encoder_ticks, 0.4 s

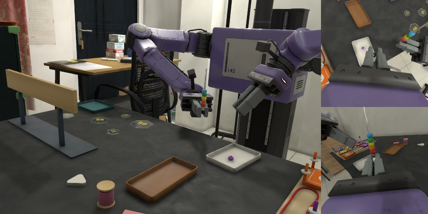R joints 100 34 50 130 -58 67 110, 458 45 85, 68 73 0, 73 -68 0, 9. L joints 154 68 33 140 67 48 28, 458 163 125, 57 -38 -73, -55 -84 1, 13. Torso joints 585. Camera 1087 475 320, -70 -66 -29, -70 72 4
3187,2435,2620,3522,1387,2810,3298,9,3798,2822,2418,3639,2815,2592,2364,13,585

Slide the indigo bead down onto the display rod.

3187,2436,2620,3522,1386,2809,3299,0,3798,2679,2632,3570,3027,2655,2351,8,585
